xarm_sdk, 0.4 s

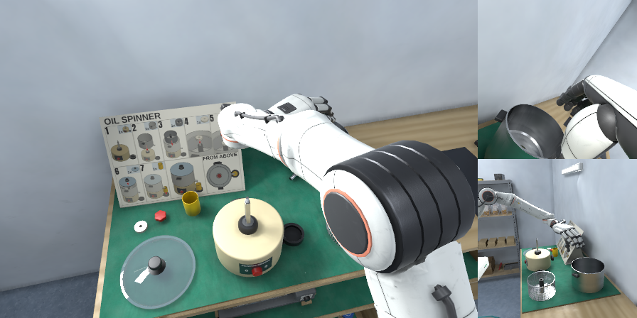R 803 17 229, 31 -39 -87, 44 -75 49, 130, tips 21 -9 177, 30 142 178, 6 142 178, -18 143 173, -39 140 149. Base. Camera 147 224 789, 70 -2 -71, -7 -100 -4
arm.set_servo_cartesian([802.8, 16.9, 229.2, 150.6, -3.7, 32.3])
arm.set_gripper_position(811)
arm.move_thumb(21.4, -9.3, 177.0)
arm.move_index(29.8, 141.9, 178.2)
arm.move_middle(5.7, 142.2, 178.0)
arm.move_ring(-17.7, 143.2, 172.7)
arm.move_little(-39.4, 140.3, 149.5)
base.move(0.0, 0.0, 0.0)

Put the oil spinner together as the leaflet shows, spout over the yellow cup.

arm.set_servo_cartesian([824.3, 35.4, 211.5, 149.8, -0.6, 34.2])
arm.set_gripper_position(813)
arm.move_thumb(21.5, -9.5, 176.9)
arm.move_index(29.7, 141.9, 178.6)
arm.move_middle(5.7, 142.1, 178.0)
arm.move_ring(-17.7, 143.0, 172.7)
arm.move_little(-39.9, 142.9, 148.3)
